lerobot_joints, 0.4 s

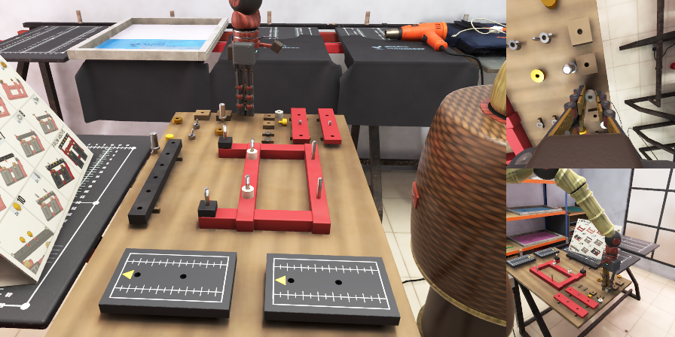R joints 28 36 29 76 0 39 -28, 610 -301 52, 0 0 -100, 0 -100 0, 19. Torso joints 258. Camera 370 729 461, 18 -85 -50, -98 -21 -1
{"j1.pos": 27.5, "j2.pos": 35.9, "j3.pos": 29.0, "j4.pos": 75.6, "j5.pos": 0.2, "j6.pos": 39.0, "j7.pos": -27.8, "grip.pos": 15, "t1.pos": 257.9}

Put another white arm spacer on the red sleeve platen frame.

{"j1.pos": 26.1, "j2.pos": 26.9, "j3.pos": 28.0, "j4.pos": 81.3, "j5.pos": 0.1, "j6.pos": 43.5, "j7.pos": -26.3, "grip.pos": 10, "t1.pos": 258.0}
